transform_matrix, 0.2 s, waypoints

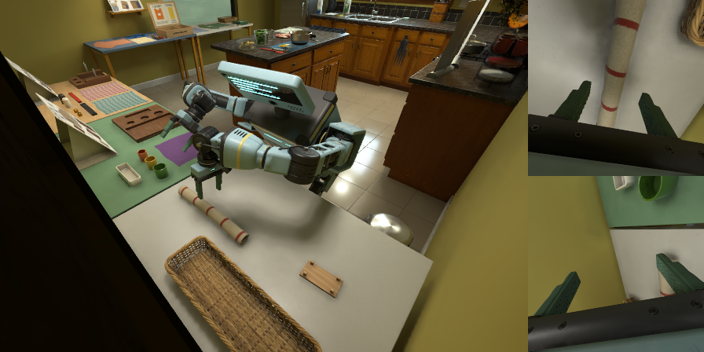R 543 -253 200, 82 0 -57, -57 0 -82, 110. L 576 8 119, 14 0 -99, 99 0 14, 70. Base. Camera 901 607 737, -55 -53 -65, -69 72 -1
right matrix: -0.003 -0.566 0.824 0.543 -1.000 0.001 -0.003 -0.253 0.001 -0.824 -0.566 0.200; gripper: 0.110
left matrix: 0.004 0.990 0.138 0.576 1.000 -0.004 0.001 0.008 0.002 0.138 -0.990 0.119; gripper: 0.070
base: 0.000 0.000 0.000

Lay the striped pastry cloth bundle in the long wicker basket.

right matrix: -0.003 -0.564 0.826 0.541 -1.000 0.001 -0.003 -0.253 0.001 -0.826 -0.564 0.202
left matrix: 0.004 0.990 0.140 0.574 1.000 -0.004 0.001 0.009 0.001 0.140 -0.990 0.120
base: 0.021 -0.001 0.000
